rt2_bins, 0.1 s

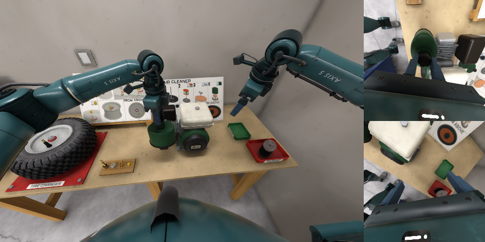R 487 -265 329, 32 5 -94, 74 -63 22, 110. L 486 48 273, 1 0 -100, 97 -25 1, 31. Base. Head -5 42. Camera 113 -8 590, 74 -7 -67, -9 -100 0

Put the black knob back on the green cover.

0 128 128 128 128 128 128 0 128 128 127 129 128 114 255 128 128 128 128 128
